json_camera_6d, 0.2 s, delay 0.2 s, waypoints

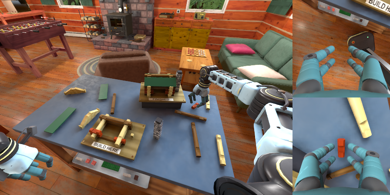R 325 32 755, 0 74 67, 65 51 -56, 31, tips 19 -24 131, 19 23 131, -19 23 131, -19 -23 131. L -352 238 381, 0 74 67, 100 -1 1, 31, tips 18 24 131, 19 -23 131, -19 -24 131, -19 24 131. Base. Head -23 42. Camera 572, 0 -74 -67
{"right": {"position": [0.325, 0.032, 0.755], "rotation": [0.761, -0.434, 0.482, 0.649, 0.512, -0.563], "gripper": 0.031, "thumb": [0.019, -0.024, 0.131], "index": [0.019, 0.023, 0.131], "middle": [-0.019, 0.023, 0.131], "ring": [-0.019, -0.023, 0.131]}, "left": {"position": [-0.352, 0.238, 0.381], "rotation": [-0.018, -0.672, 0.740, 1.000, -0.011, 0.015], "gripper": 0.031, "thumb": [0.018, 0.024, 0.131], "index": [0.019, -0.023, 0.131], "middle": [-0.019, -0.024, 0.131], "ring": [-0.019, 0.024, 0.131]}, "base": [0.000, 0.000, 0.000], "head": [-0.401, 0.732]}

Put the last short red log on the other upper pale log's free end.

{"right": {"position": [0.325, 0.048, 0.769], "rotation": [0.761, -0.434, 0.482, 0.649, 0.512, -0.563], "gripper": 0.031, "thumb": [0.019, -0.023, 0.131], "index": [0.019, 0.024, 0.131], "middle": [-0.019, 0.023, 0.132], "ring": [-0.019, -0.024, 0.131]}, "left": {"position": [-0.352, 0.238, 0.381], "rotation": [-0.018, -0.674, 0.739, 1.000, -0.006, 0.019], "gripper": 0.032, "thumb": [0.018, 0.024, 0.131], "index": [0.019, -0.024, 0.131], "middle": [-0.019, -0.024, 0.131], "ring": [-0.019, 0.025, 0.131]}, "base": [0.000, 0.000, 0.001], "head": [-0.392, 0.732]}
